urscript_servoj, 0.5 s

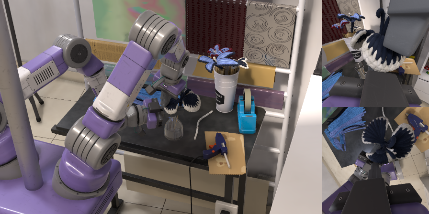R joints 11 20 1 118 -7 30 6, 440 -213 220, 21 25 -95, -19 -94 -29, 0. L joints -29 80 -6 97 -26 -69 -24, 506 -239 144, 59 -80 -8, -78 -54 -31, 1. Torso joints 248. Camera -887 -757 1271, 74 31 -60, 37 -93 -3
servoj([0.1923, 0.3503, 0.0146, 2.0533, -0.1182, 0.5201, 0.1058]) # right
rq_move(255) # right
servoj([-0.5006, 1.3926, -0.1006, 1.6987, -0.4451, -1.2057, -0.4180]) # left
rq_move(251) # left
set_torso([0.248])

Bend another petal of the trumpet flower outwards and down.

servoj([0.2130, 0.2650, 0.0183, 2.0979, -0.1052, 0.5565, 0.0760]) # right
rq_move(254) # right
servoj([-0.4988, 1.3942, -0.1004, 1.7001, -0.4487, -1.2129, -0.4181]) # left
rq_move(255) # left
